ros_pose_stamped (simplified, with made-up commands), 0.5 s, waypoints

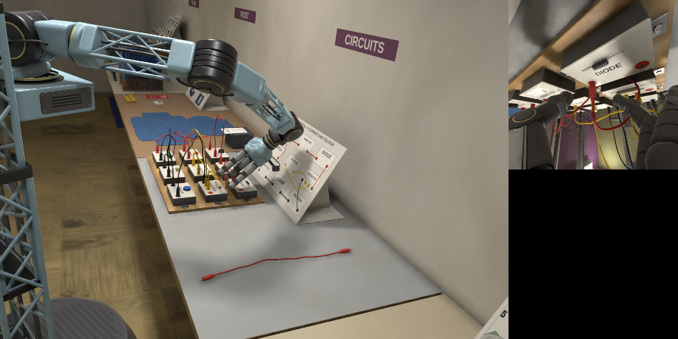R 650 -234 80, -32 59 -74, -91 -41 7, 70, tips 0 -48 174, 30 125 157, 0 46 176, -30 125 157. Base. Camera -431 -1201 712, 72 58 -39, 65 -75 8
pose: {position: {x: 0.6504, y: -0.2339, z: 0.0796}, orientation: {x: -0.776, y: 0.515, z: 0.321, w: 0.169}}
gripper: {position: 0.0701}
thumb: {thumb_x: 0.0000, thumb_y: -0.0477, thumb_z: 0.1740}
index: {index_x: 0.0303, index_y: 0.1247, index_z: 0.1570}
middle: {middle_x: 0.0000, middle_y: 0.0458, middle_z: 0.1764}
ring: {ring_x: -0.0303, ring_y: 0.1247, ring_z: 0.1568}
base: {forward: 0.0000, left: 0.0000, turn_left: 0.000}

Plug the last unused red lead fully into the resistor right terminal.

pose: {position: {x: 0.6610, y: -0.2841, z: 0.1221}, orientation: {x: -0.795, y: 0.510, z: 0.289, w: 0.156}}
gripper: {position: 0.0700}
thumb: {thumb_x: 0.0000, thumb_y: -0.0476, thumb_z: 0.1741}
index: {index_x: 0.0303, index_y: 0.1250, index_z: 0.1568}
middle: {middle_x: 0.0000, middle_y: 0.0465, middle_z: 0.1765}
ring: {ring_x: -0.0303, ring_y: 0.1253, ring_z: 0.1566}
